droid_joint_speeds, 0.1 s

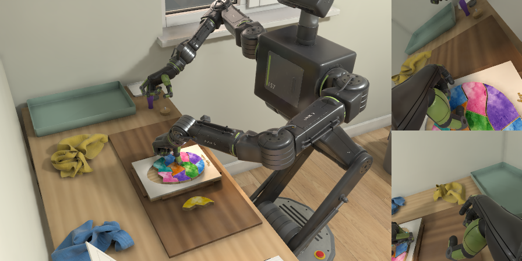R joints 79 108 -100 135 32 -20 117, 397 -339 140, 44 65 -61, 83 -56 0, 31, tips 16 15 107, 16 78 107, 6 44 74, -10 40 66, -21 39 59. L joints 81 10 -95 79 94 -45 -17, 466 -121 34, -3 -1 -100, -15 99 -1, 31, tips 15 -15 107, 16 -79 108, 6 -43 74, -10 -41 63, -22 -40 57. Torso joints 347. Base. Camera 1010 867 953, -45 -68 -58, -84 55 0

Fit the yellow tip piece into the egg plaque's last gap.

[0.03, -0.01, -0.05, -0.01, -0.05, 0.01, 0.03, 0.68, 0.000, 0.000, 0.000, 0.000, 0.000, 0.000, 0.000, 0.000, 0.000, 0.000, 0.000, 0.000, 0.000, 0.000, 0.000, 0.23, 0.04, -0.08, 0.06, 0.22, 0.00, 0.01, 0.73, 0.011, -0.041, -0.010, 0.005, 0.048, -0.011, 0.000, 0.000, 0.000, 0.000, 0.010, 0.021, 0.009, 0.010, 0.018, 0.007, 0.000, 0.000, 0.00]
